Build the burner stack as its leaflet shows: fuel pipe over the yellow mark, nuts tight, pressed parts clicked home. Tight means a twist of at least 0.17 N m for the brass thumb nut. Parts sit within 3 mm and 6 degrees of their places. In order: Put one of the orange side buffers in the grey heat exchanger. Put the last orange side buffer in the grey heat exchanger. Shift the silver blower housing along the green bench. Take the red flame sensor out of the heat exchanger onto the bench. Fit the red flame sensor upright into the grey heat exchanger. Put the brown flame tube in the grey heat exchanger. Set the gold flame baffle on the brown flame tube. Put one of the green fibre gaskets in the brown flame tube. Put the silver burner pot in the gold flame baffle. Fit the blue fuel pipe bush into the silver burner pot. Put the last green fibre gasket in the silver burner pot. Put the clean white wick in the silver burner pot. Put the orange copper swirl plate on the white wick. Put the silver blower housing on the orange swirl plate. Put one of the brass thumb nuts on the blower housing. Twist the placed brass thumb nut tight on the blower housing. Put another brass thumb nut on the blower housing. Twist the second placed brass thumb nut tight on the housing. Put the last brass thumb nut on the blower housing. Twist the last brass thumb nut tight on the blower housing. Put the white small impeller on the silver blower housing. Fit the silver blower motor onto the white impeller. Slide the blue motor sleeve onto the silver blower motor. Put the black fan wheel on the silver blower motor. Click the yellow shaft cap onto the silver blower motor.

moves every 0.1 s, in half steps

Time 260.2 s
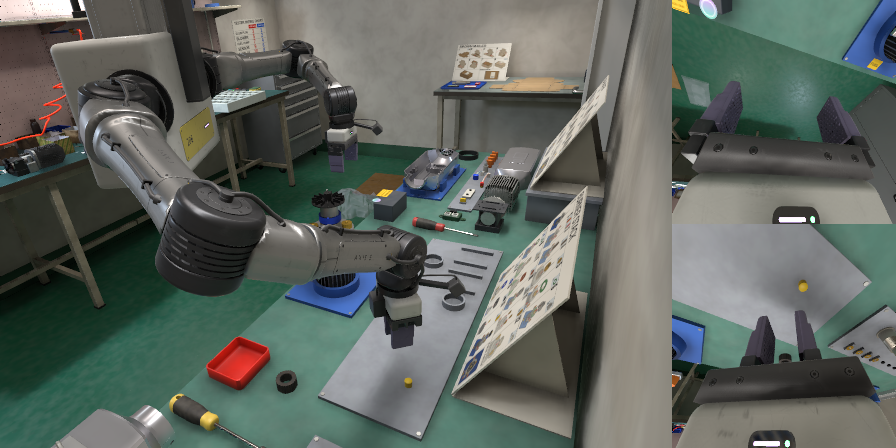C527 R516633400500600500519500402028e459550356 L496598549500600500460500408094e463530620

R517542461
R511528476
R506514488
hold
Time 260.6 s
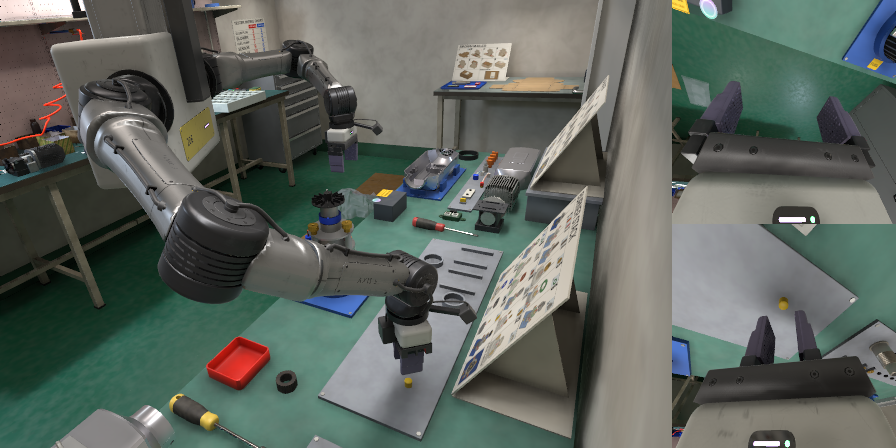C527 R518640394500600500518500402028e459552357 L496598549500600500460500408094e463530620

hold
hold
hold
R502520502500502500500
R502538502
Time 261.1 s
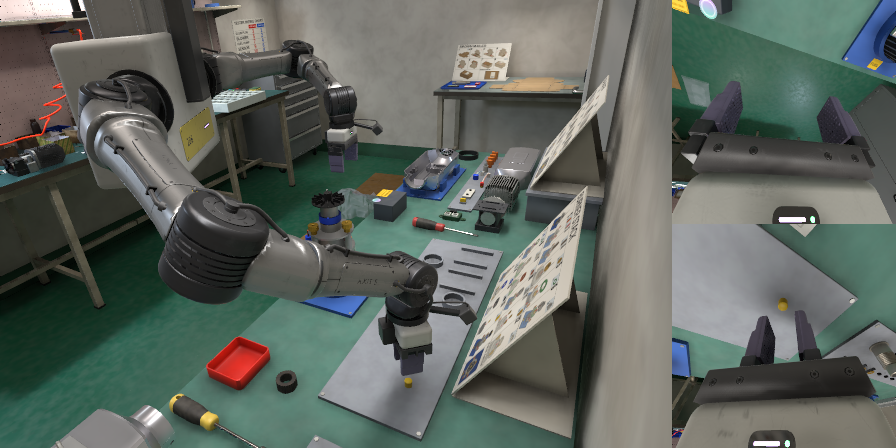C527 R519641394500600500517500401028e459553357 L496598549500600500460500408094e463530620

R500546504
R500542502
R500536500
R500530500
